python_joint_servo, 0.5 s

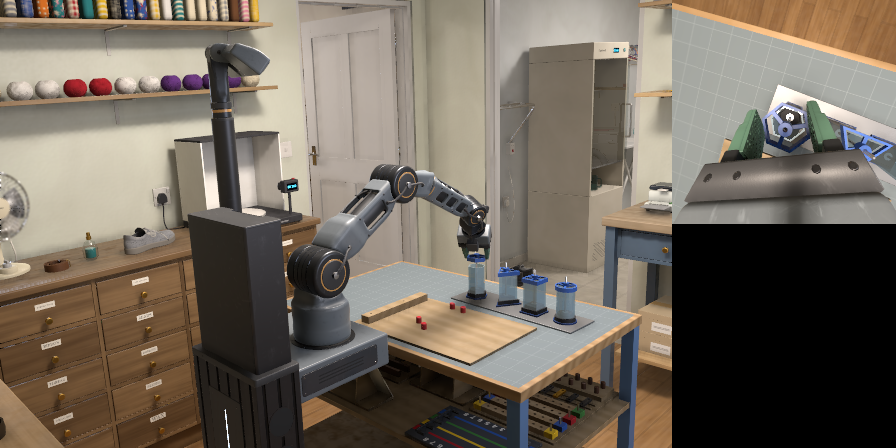R joints 1 51 67 28 34 133, 734 42 149, 50 26 -82, 46 -89 0, 53. Torso joints 555. Base. Camera -852 -1131 695, 64 74 -22, 75 -66 -6
arm.servo_j([0.011, 0.885, 1.173, 0.493, 0.594, 2.313])
arm.gripper.move(0.053)
torso.move(0.555)
base.move(0.000, 0.000, 0.000)

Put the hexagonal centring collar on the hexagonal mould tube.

arm.servo_j([0.012, 0.917, 1.180, 0.522, 0.561, 2.279])
arm.gripper.move(0.047)
